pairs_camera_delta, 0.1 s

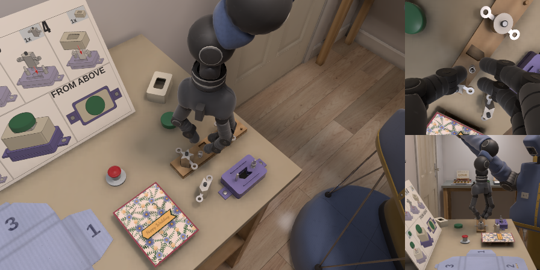R 0 7 729, -6 58 81, 95 28 -13, 15, tips 0 -19 177, 15 18 179, -15 18 178. Base. Camera 665, 6 -59 -81

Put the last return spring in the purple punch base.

position x=-1 y=+8 z=+10 grip=-1 thumb thumb_x=+0 thumb_y=+0 thumb_z=+0 index index_x=+0 index_y=+0 index_z=+0 middle middle_x=+0 middle_y=+0 middle_z=+0 | base forward=+0 left=+0 turn_left=+0.0
